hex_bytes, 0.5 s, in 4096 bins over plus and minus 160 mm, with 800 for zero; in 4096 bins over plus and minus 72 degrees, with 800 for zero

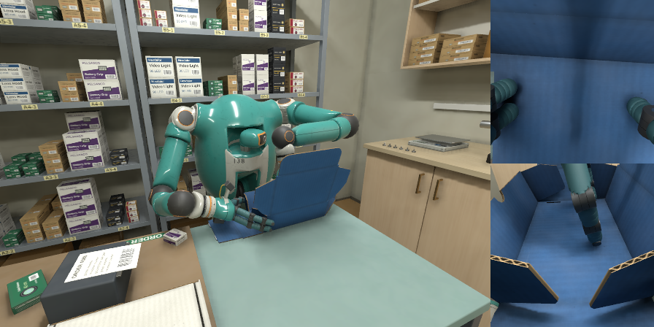R 26 362 645, 87 33 36, 38 -1 -93, 126, tips 0 -87 137, 12 92 135, -12 84 140. L 148 372 667, 14 96 -24, -92 4 -40, 93, tips 0 55 145, 12 -54 146, -12 -54 146. Base. Camera 392, -1 30 95, 100 3 0

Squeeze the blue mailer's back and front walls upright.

8157FE7DD80080080000F80085782A8007BD827800778844800800800800800800443800800800800800800800800800800800800
